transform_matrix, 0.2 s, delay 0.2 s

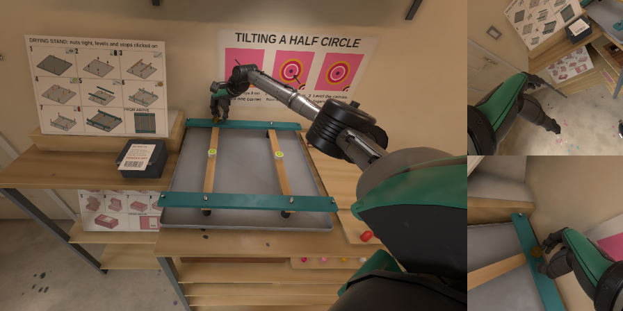R 691 -383 86, 0 0 -100, 99 13 0, 28, tips 15 25 124, 23 68 125, 6 67 125, -10 40 66, -21 39 59. L 398 321 219, 0 -1 -100, -93 37 0, 96, tips 15 12 123, 21 -106 124, 4 -106 125, -13 -107 122, -28 -104 102. Base. Head -33 38. Camera 110 -49 490, 61 -43 -67, -54 -84 5
right matrix: -0.128 0.992 -0.002 0.691 0.992 0.128 0.002 -0.383 0.002 -0.002 -1.000 0.086; gripper: 0.028; thumb: 0.015 0.025 0.124; index: 0.023 0.068 0.125; middle: 0.006 0.067 0.125; ring: -0.010 0.040 0.066; little: -0.021 0.039 0.059
left matrix: -0.367 -0.930 -0.003 0.398 -0.930 0.367 -0.007 0.321 0.008 0.000 -1.000 0.219; gripper: 0.096; thumb: 0.015 0.012 0.123; index: 0.021 -0.106 0.124; middle: 0.004 -0.106 0.125; ring: -0.013 -0.107 0.122; little: -0.028 -0.104 0.102
base: 0.000 0.000 0.000
head: -0.574 0.663

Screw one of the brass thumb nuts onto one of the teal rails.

right matrix: -0.126 0.992 -0.001 0.689 0.992 0.126 -0.003 -0.365 -0.003 -0.002 -1.000 0.086; middle: 0.006 0.068 0.125
left matrix: -0.367 -0.930 -0.004 0.398 -0.930 0.367 -0.009 0.323 0.010 0.000 -1.000 0.218
